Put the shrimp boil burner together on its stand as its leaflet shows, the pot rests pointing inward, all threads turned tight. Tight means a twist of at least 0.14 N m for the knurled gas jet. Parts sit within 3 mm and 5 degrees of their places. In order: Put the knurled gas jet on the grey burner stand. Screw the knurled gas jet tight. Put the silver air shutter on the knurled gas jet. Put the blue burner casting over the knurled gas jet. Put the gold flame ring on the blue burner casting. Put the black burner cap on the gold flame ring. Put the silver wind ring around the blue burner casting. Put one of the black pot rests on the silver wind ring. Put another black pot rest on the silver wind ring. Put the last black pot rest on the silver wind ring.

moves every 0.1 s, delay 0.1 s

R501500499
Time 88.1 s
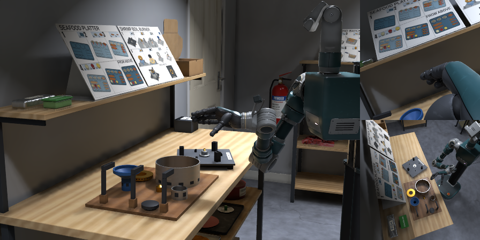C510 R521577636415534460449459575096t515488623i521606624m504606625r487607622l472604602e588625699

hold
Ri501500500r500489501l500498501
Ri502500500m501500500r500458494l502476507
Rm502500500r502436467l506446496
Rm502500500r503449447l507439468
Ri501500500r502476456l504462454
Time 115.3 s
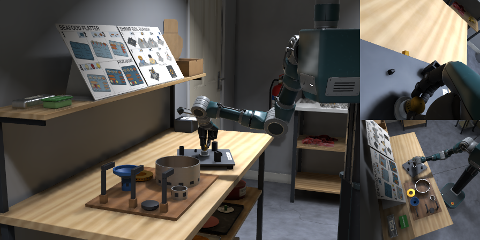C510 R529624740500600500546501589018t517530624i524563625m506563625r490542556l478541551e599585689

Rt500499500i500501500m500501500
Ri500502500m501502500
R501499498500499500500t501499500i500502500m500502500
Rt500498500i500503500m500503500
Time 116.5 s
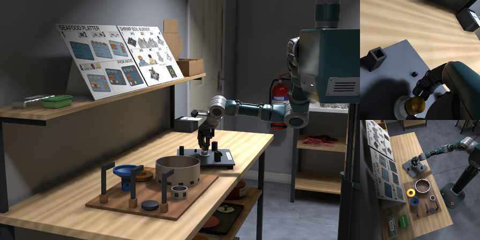C510 R529624740501600500456501590030t516525625i523570626m506569625r490540562l478540556e619578699

R501498498500447501500r500500502l500500502
R500498499500453501500r500500502l500500501
R500498499499460501500r500500502
R500499499499464501500
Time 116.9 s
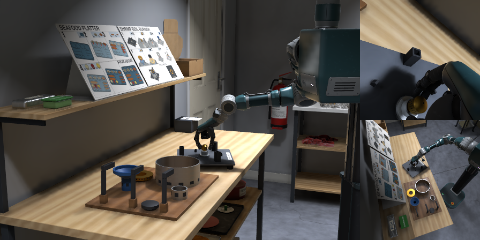C510 R530624740502600500407501537030t515524625i523569626m506570625r490540564l479539559e631559714

R500499500500466501500
R501499501500468501500
R500498501500468501500
R500498500500463501500
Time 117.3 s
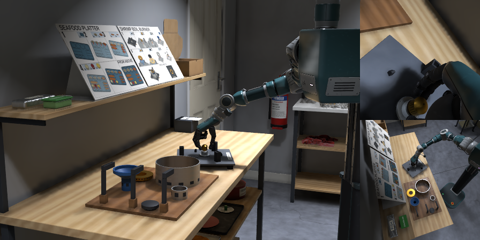C510 R530624741501600500401501488030t515524625i523569626m506569625r490540565l479539559e627546722

R500498500500458501500
R500498500500455501500
R501499500501455500500
R501499500501459500500r500500501
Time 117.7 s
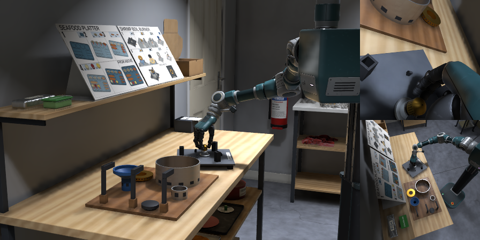C510 R530624741500600500427500432030t515524625i523569626m506569625r490540565l479539559e615550721

R501498500500475500500
hold
hold
hold
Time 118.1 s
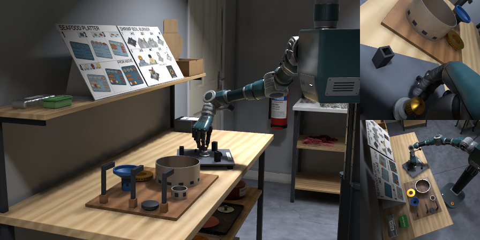C510 R529623741500600499451499413030t515524625i523569626m506569625r490540566l479539559e602551721

hold
Rt500501500i500498500
Rt500506500i500493500m500495500
R502499498501499500500
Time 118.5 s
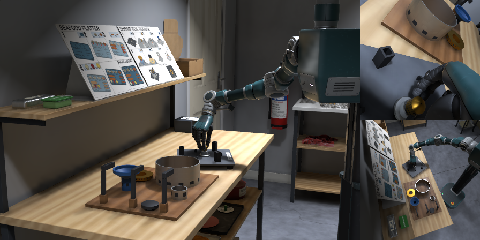C510 R529623741500600500450500413029t515525625i523568626m506569625r490540566l479539559e602551721

Rt500505500i500493499m500495500
Rt500501500i500497499m500499500
Rt500508497i500494498m500496498r500500499
R502499499500503500500t501517495i499491497m499493497r500500497l500500497
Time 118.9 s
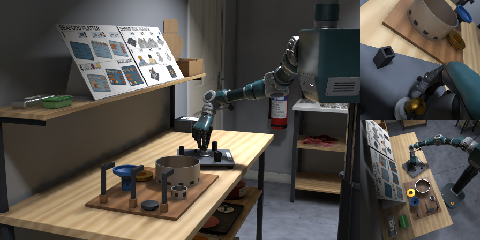C510 R529623741500600500451500413021t515528625i524563626m506565626r490540566l479539559e603551721

R501499499500518500500t502522492i498488496m499490496l501500497
R501498498500534500500t502521493r500500497
R502498497500543501500i498488496r500500497l501501498
R501498497499545501500l500500498
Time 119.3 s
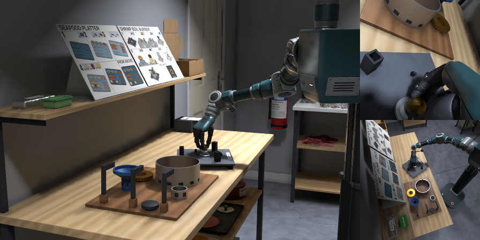C510 R530624741501600500425501434018t514531624i524563625m506564625r491540563l479539556e611550721

R501498497500544500500r500500497l500500498e532487502
R501498497500539500500r500500497l500500498
R501498496500533501500e514486503
R500498496500531501500t506520493m500490496r500501497l500501498e512504495
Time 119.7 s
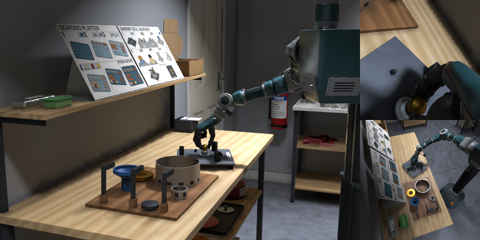C510 R530624741501600500400501490017t513531624i524562625m506564625r491540559l479540554e625545722

R501498496500532500500e513527484
R501498497500534500500e510539478
R500498497500535500500r499501499l500501499
R500498498500540500500
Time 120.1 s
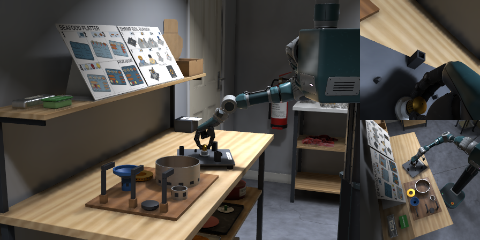C510 R530624741500600500407500538017t513531624i524562625m506565625r491541557l479541552e631553717

R501498498500547500500
R501498498500553500500t506519494i497487496r500502499
R500498498500555499500
R500498498500555499500
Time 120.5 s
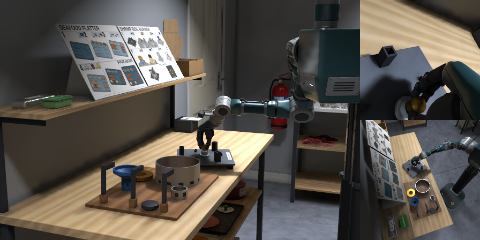C510 R529624740499600499455500589018t516532624i524564626m506565625r490542556l478542551e626573703

R500498499500555499500e444522477
R500498499499555499500t502519493i498485495
R500498499499555499500
R500498498500543499500t500510497i499493498m500496498
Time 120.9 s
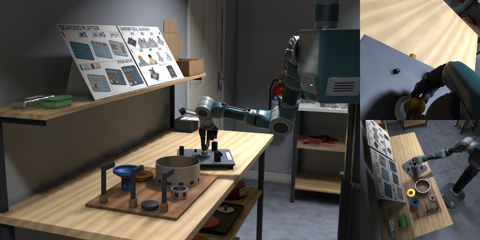C510 R529624740499600500534501594017t517530624i524563626m506563625r490543556l478542551e604584692

R501497497500521499500t500501500i499501500m500501500
Rt501500500i499502500m500501500
R501498498t501499500i499502500m500501500
R500498498500499499500t501499500i500502500m500502500
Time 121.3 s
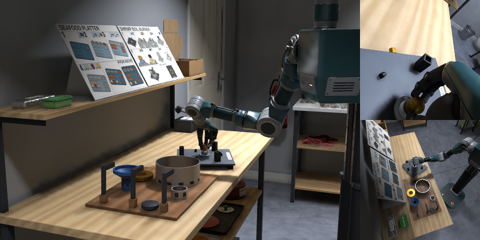C510 R529624740499600500559500581021t517529625i524565626m506565625r490543556l478542551e592585687

R500499499t500498500i500502500m500503500
R501499499500487500500t499496500i500505499m500505500r500499504l500499501
R501499499500465500500i500504499m500503500l500498505e538498515
R502499499500451500500t498498500i500502500r500498507l500499504
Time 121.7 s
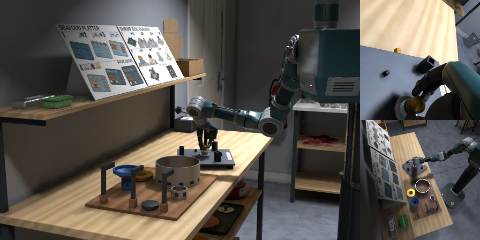C510 R529624740500600500547500589028t517526624i524569626m506569625r490542558l478541552e593585688

R502499499500446500500l500499503
R501499498501445500500i500499500r500501503l500500502e555479526
R501499497501445501500m501500500r500500502
R501498498500446501500r500500502l501500502
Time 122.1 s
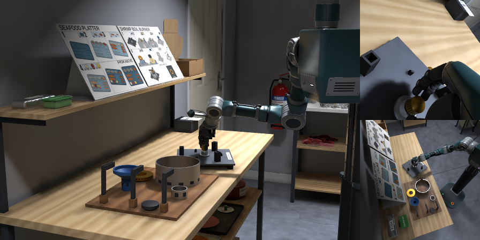C510 R529624740501600500469500595030t516525624i524570626m506570625r490541563l478540556e616579698

R501498498500446500500r500499502
R500499499500449501500l500500502
R500499499499457501500
R500499499499462501500l500500501
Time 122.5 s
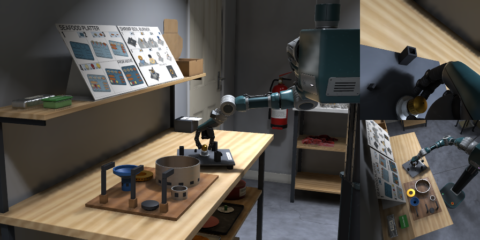C510 R530624740501600500412501547030t515525624i524570625m507570625r490541565l478540558e630562711

R500499499500465501500
R501499501500467501500l501499501
R501498501500469500500
R500498501500468500500
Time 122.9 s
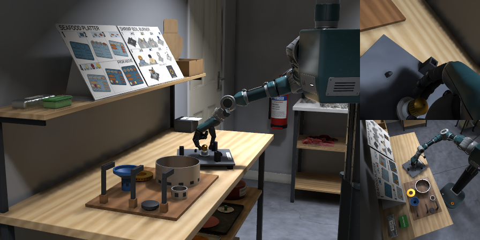C510 R530624741501600500400501497030t516525624i524570625m507570625r490541566l479539559e628546721

R500499500500462501500
R501499500500457501500
R501498500500455501500
R500498500501455500500
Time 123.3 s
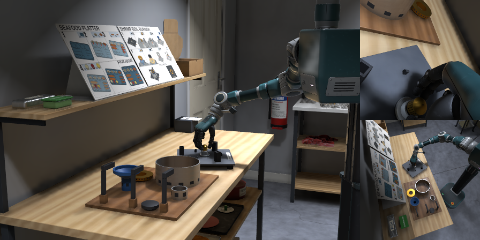C510 R530624741500600500418500443030t516525624i524570625m507570625r490541566l479539560e618550721

R500498500501462500500
R501498500500479500500
hold
hold
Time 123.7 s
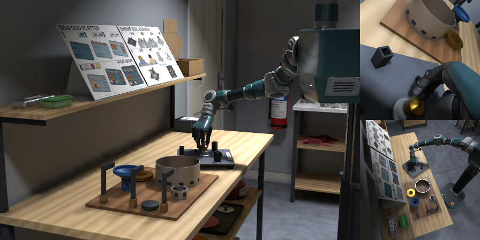C510 R529623741499600499450499413030t516525624i524570625m507570625r490541566l479539560e603551721

hold
hold
R501499499501499500500t499502500i500498500m500499500
Rt499505500i500495500m500493500
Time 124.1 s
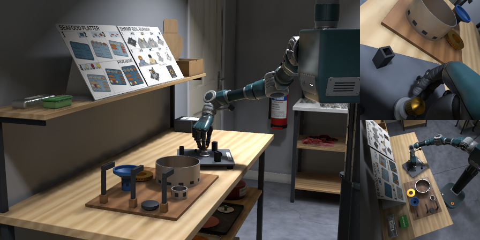C510 R529624741500600500450500413030t515525624i524570625m507570625r490541566l479539560e603551721

R502499499m500495500
Rt500505500i500495500m500495500
Rt501500500i500495500m499500500
R502499498500503500500t501504499i499498499m499498499
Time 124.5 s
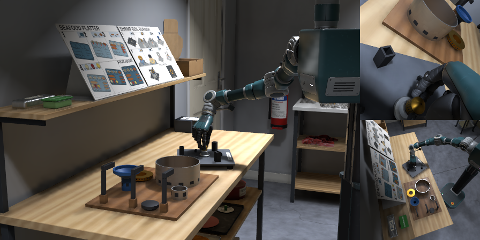C510 R529623741500600500451500413022t515529625i524565626m507566626r490541566l479539560e603551721

R502500498500518500500t501512496i499495498m499494497r500500498l500501498
R502500497500534500500t501517495i499494498m500492497r500500497l501500497
R502499497499543500500t501513496m500495498e542506496
R501498497499546500500t503514496m500493498r500500497l501500497
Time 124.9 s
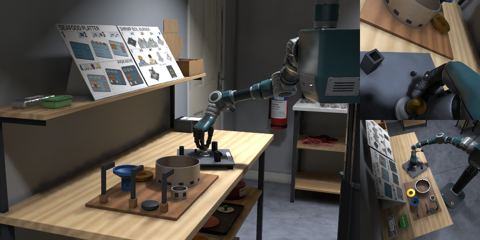C510 R530624741501600500425501434019t513530624i524563625m506565625r490540563l479539558e611550722

R501498497500546500500t504516495i498493498m500492497r500500497
R501499497500543500500t505518494i498492497m500490496l500500498e527495497
R501499496500539501500t505519494i498491497m500489496r500500497l500500498e521512489
R500498496500537501500l500500498e516529479
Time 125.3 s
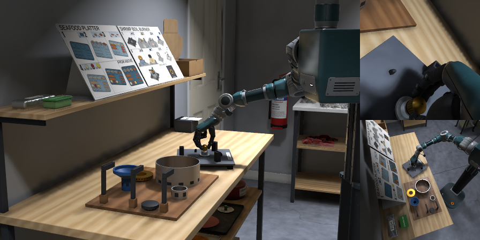C510 R530624741501600500400501494018t513531624i524563625m506565625r490540561l479539555e626550720

R500498497500538500500r500501497l500501498e509535475
R500498497500539500500l500501498
R500498498501543500500
R500498498501549500500i498490497r499501499l500501499
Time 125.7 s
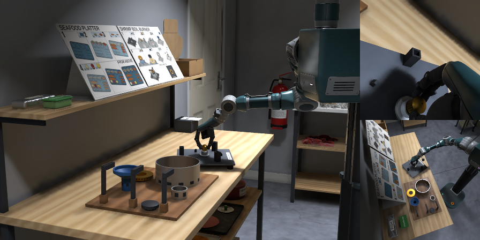C510 R530624741500600499413501549018t514532624i524564625m506565625r491541557l479540552e631563710

R500498498500554500500
R500498499500555500500
R500498499500555500500r500501499l500501499
R500498499500556499500e443519477
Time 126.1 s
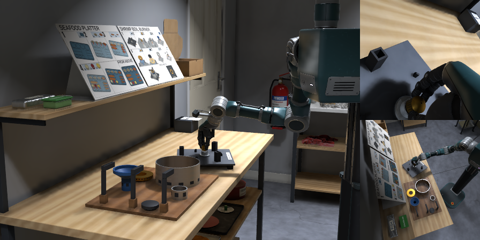C510 R529624740499600499473500596018t515531624i524564625m506565625r490542557l478541552e620581695

R500498499500555499500
R501498500499555499500
R501498499499542499500t501510497i499495498m500495498
R501498498500520499500t500501500i500501500m500501500
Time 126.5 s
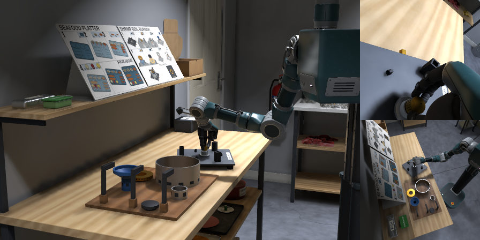C510 R529624740499600500551501586018t516531624i524564625m506564625r490542556l478542551e595587685

Rt500499500i500502500m500502500
Ri500502500m500502500
R501498499500499500500t500499499i500502500m500502500
Rt500499499i500503500m500503500
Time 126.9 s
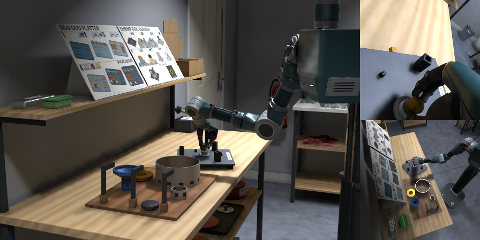C510 R529624740500600500559500581023t516528624i524567625m506566625r490542556l478542551e589586683

R501499499500487500500t500498499i500503500m500503500
R501499499500466500500t500498500i500502500e538501513
R502499499501451500500r500500503l500499503
R502499499501446500500t499498501r500499504
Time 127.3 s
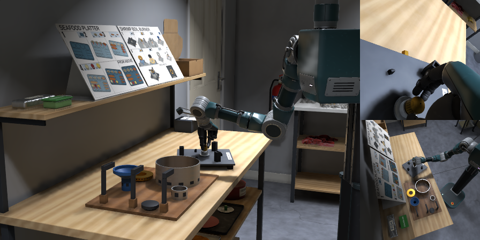C510 R529624740500600500529500596028t516526624i524570625m506569625r490542556l478542551e597587685

R501499498500445500500r500497504l501498506
R500499498500445501500r500499505l500499503e552475529
R500499498500445501500l500500503
R501499498500445501500r500500504l500500502
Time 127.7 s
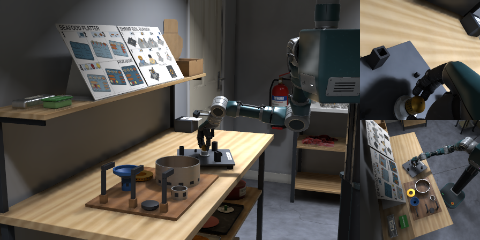C510 R529624740501600500451501587030t515524624i524570625m506569625r490540562l478540556e620581696

R501498499500449501500r500500502
R501498499500455501500r500500502
R500499499499459501500l500500501
R500499499499461501500r500500501
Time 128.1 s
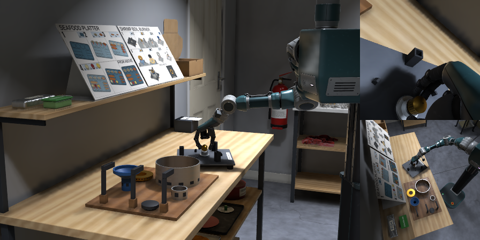C510 R530624740501600500405501532030t515524625i524570625m506570625r490541565l478540558e631562711

R500499500500463501500e486480515
R501499501500464501500l501499501
R500498501500461501500
R500498501500456501500
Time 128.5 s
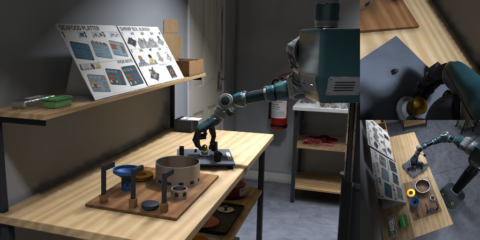C510 R530624741501600500403501477030t515524625i524570625m506569625r490540566l478539559e626552719

R500499500500453500500
R500499500501453500500
R501498500501459500500
R502498500500476500500
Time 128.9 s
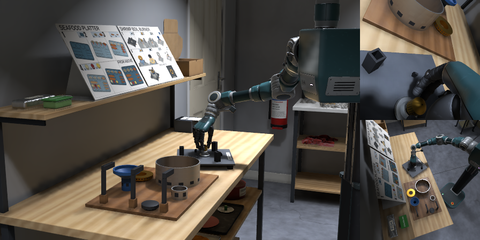C510 R529624741500600500439500421030t515524625i524570625m506569625r490540566l479539560e609553720

hold
hold
hold
hold
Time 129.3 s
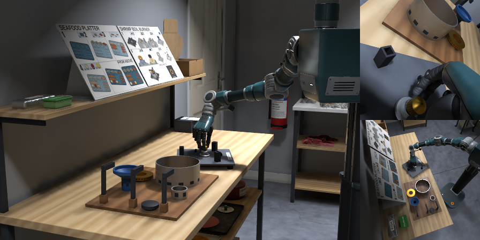C510 R530624741500600500450500413030t515524625i524570625m506569625r490540566l479539560e603553720

Rt500502500i500499500m500499500
R501499498500499500500t500505500i500494500m500495500
R501498498t500505500i500490500
Rt500505500i500495500m500495500
Rt500501500i500499500m500499500
